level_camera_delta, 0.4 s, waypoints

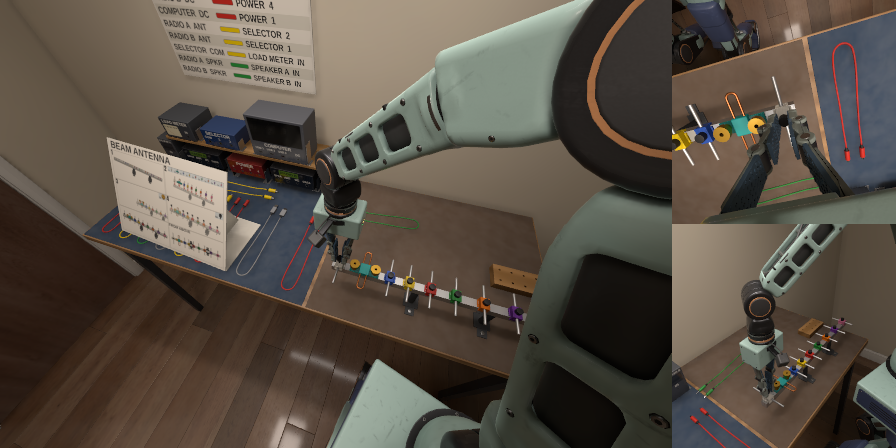R 10 538 328, 0 100 0, -95 0 31, 13. Head 33 52. Camera 674, 0 78 62, 100 0 0

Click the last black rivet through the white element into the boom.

R500519500500500500487 E499500
